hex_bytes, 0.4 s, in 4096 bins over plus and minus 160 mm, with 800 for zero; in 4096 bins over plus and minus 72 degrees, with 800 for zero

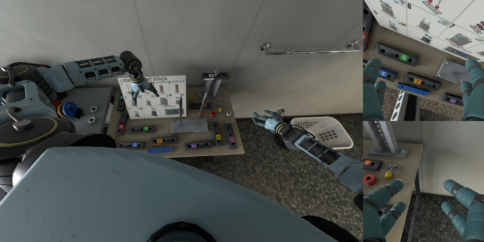R 474 637 354, -16 56 81, 98 0 19, 55, tips 19 -36 131, 19 36 131, -19 36 131, -19 -36 131. L -204 552 426, 0 100 0, 91 0 42, 112, tips 19 66 131, 19 -66 131, -19 -66 131, -19 66 131. Base. Camera 813, 0 90 44, 100 0 0

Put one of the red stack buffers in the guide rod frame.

7EC8198157608448657F5800800800800800800800800800800800800800800800800800800000800800800800800800800800800800800800800800800
